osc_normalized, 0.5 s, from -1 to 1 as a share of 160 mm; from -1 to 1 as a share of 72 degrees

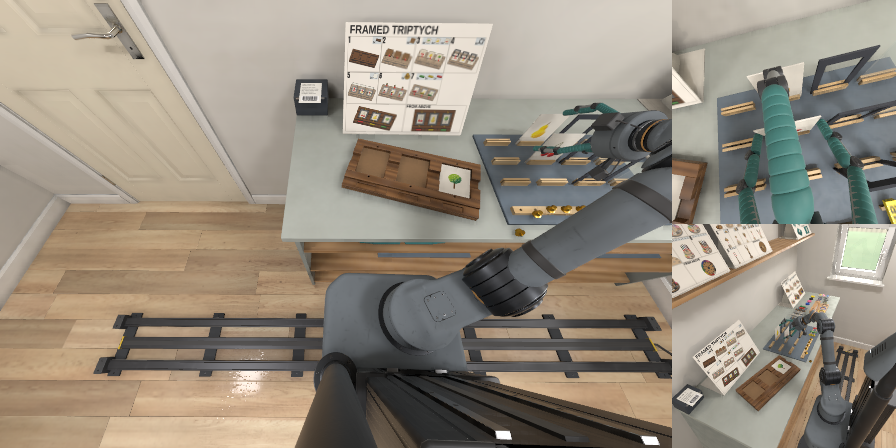R 561 -475 96, 75 2 -66, 35 -86 38, 113. Base. Camera 4 170 565, 46 1 -89, 3 -100 0

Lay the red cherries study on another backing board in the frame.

[0.007, 0.000, -0.002, 0.000, 0.000, 0.000, -0.59, 0.000, 0.000, 0.000]
